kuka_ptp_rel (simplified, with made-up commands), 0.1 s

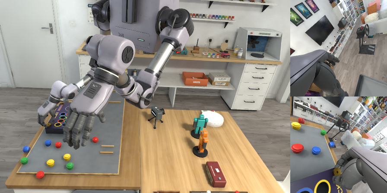R joints -18 13 94 2 -41 18, 368 -365 951, -1 1 -100, 98 -19 -1, 17, tips 15 31 124, 22 64 126, 5 62 125, -12 43 56, -28 40 51. L joints 40 -3 105 -3 -108 -1, 589 256 1362, 0 0 -100, -100 0 0, 96, tips 15 12 123, 26 -105 124, 5 -106 125, -16 -106 122, -40 -102 103. Torso joints 747. Base. Camera 882 626 1723, -73 -48 -48, -58 81 7

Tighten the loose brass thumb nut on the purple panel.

R: PTP_REL {A1 1.43, A2 -2.59, A3 -2.01, A4 -9.42, A5 -4.35, A6 13.96}
R: GRIP(1.9)
R: SET_thumb({thumb_x -0.3, thumb_y -3.2, thumb_z 0.6})
R: SET_index({index_x 0.0, index_y 1.4, index_z 0.5})
R: SET_middle({middle_x 0.0, middle_y 2.0, middle_z 0.6})
L: PTP_REL {A1 -0.02, A2 -0.05, A3 0.01, A4 -0.03, A5 0.01, A6 0.00}
